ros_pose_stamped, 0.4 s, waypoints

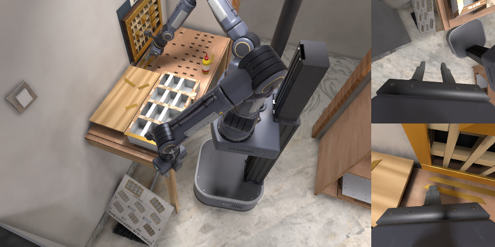R 599 -305 897, 60 9 -79, 15 -99 0, 0. L 279 424 1052, 0 -1 -100, -58 -81 1, 40. Base. Camera 151 770 1879, 12 -55 -83, -98 -19 -2
right_pose: {position: {x: 0.5989, y: -0.3046, z: 0.8968}, orientation: {x: -0.945, y: -0.072, z: -0.319, w: 0.024}}
right_gripper: {position: 0.0000}
left_pose: {position: {x: 0.2794, y: 0.4242, z: 1.0518}, orientation: {x: 0.952, y: -0.307, z: 0.000, w: 0.004}}
left_gripper: {position: 0.0397}
base: {forward: 0.0000, left: 0.0000, turn_left: 0.000}

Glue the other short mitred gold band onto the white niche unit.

right_pose: {position: {x: 0.5994, y: -0.3064, z: 0.8746}, orientation: {x: -0.944, y: -0.073, z: -0.321, w: 0.023}}
left_pose: {position: {x: 0.2792, y: 0.4245, z: 1.0518}, orientation: {x: 0.952, y: -0.306, z: 0.000, w: 0.011}}
base: {forward: -0.0005, left: 0.0001, turn_left: 0.000}
